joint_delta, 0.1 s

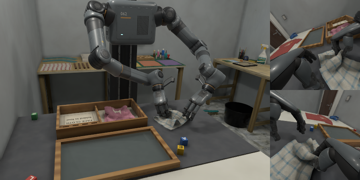R joints 46 12 -105 91 3 -85 155, 400 114 29, 19 32 -93, 85 -53 -1, 0, tips 17 34 124, 24 51 125, 6 51 125, -13 48 121. L joints 14 50 -33 98 84 -57 -38, 490 198 72, -17 -15 -97, -49 87 -4, 73, tips 17 -2 123, 28 -91 125, 6 -91 125, -17 -91 121. Torso joints 788. Base. Camera 1278 -391 541, -88 31 -36, 32 95 4

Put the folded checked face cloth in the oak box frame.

Rt503528489i499482492m500490495r500500500 L476507486548442534534501t500501500i500500500m500500500r500500500 B500500500
